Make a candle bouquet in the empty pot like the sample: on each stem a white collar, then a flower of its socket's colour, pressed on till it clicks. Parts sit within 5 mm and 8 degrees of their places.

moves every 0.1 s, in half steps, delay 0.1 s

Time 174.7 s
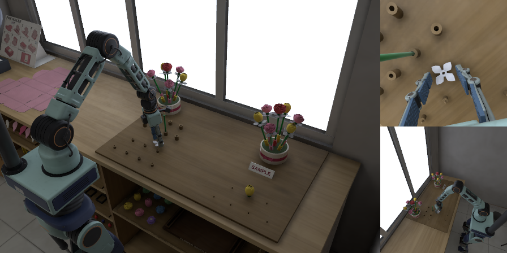C537 R454780596509600504544500410058e420635557

hold
hold
R500500500500500500483
hold
hold
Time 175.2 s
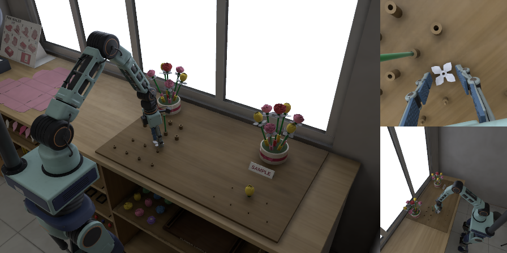C537 R454780596509600504544500410051e420636557

hold
hold
hold
R500490500500500500496
R500480500
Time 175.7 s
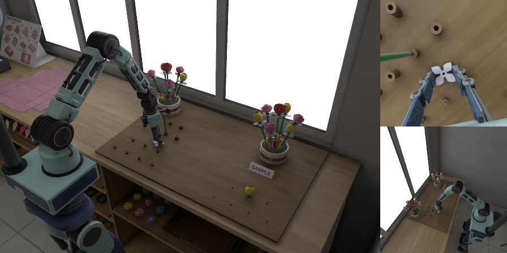C537 R454780596509600504544500410044e420635556

R502460501500504500500
R502442505500510500500
R506422513500518500500e480460475
R509412521499524502500
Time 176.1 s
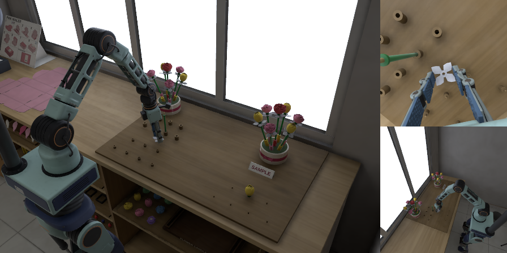C537 R454770596509600504539500408044e416628552

R513404527499530502500
R517404534498534499500
R519410546498536499500
R522424553500534500500
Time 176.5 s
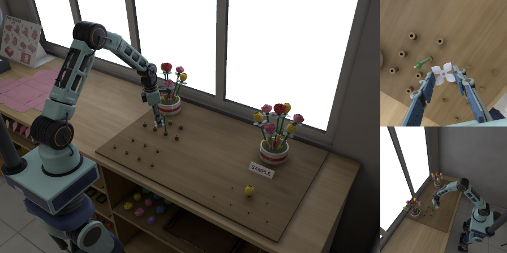C537 R457749603510600501517499401044e410622550

R523452552500528500500
R521482540500522500500
R513504527500512500500
R506514513
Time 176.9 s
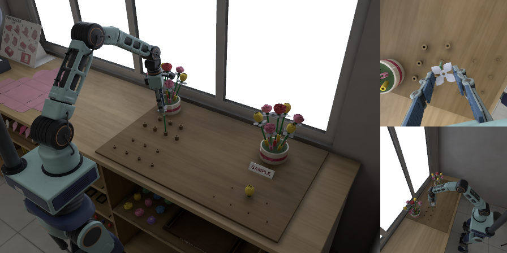C537 R462741613509600498496499400044e410626554

R501512503
hold
hold
R500500500500502500500
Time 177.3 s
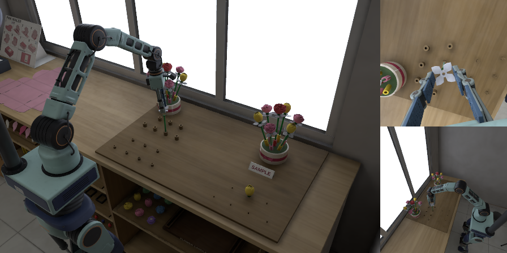C537 R462742614510600499496499400044e410627555

hold
hold
hold
R502504501
R502508501
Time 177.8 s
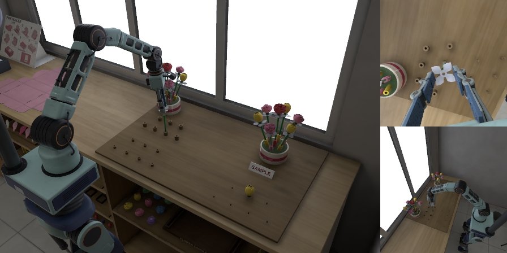C537 R462742614509600498496499400044e410627555

R500510500
R500510500
R500510500
R500512500
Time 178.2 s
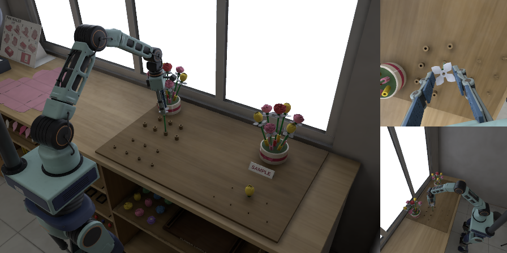C537 R462744614509600498496499400044e411628556

R500512500
R500512500
R500512500
R500510500
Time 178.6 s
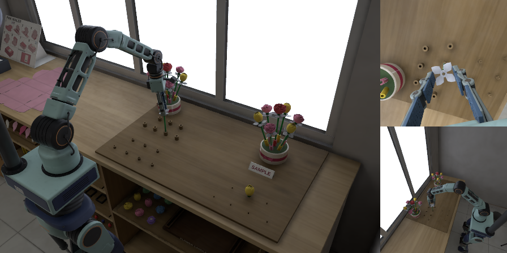C537 R462747614509600498496499400044e411630557

R500510500
R500508500
R500506500
hold
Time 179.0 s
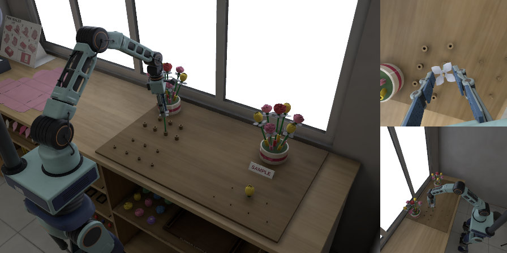C537 R462749614509600498496499400044e411630557

hold
hold
R500498500500500500513
hold
R500500500
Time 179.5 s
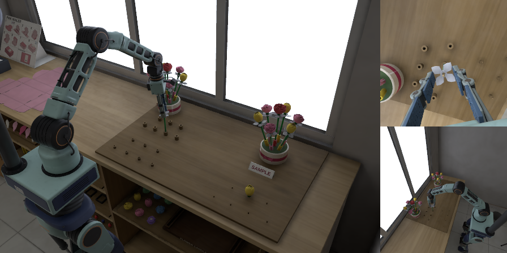C537 R462749614509600498496499400048e411630557

hold
R500496500
R498486499
R501474496501498498500
